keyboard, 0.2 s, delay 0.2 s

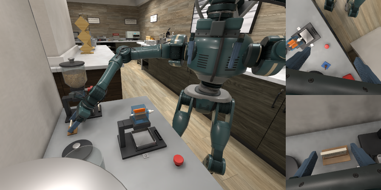R -360 422 517, -65 71 -26, -38 -1 92, 84. L 215 85 417, 0 100 0, 90 0 -44, 110. Base. Camera 461, 0 44 90, 100 -1 0

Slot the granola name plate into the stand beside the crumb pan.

R> x40
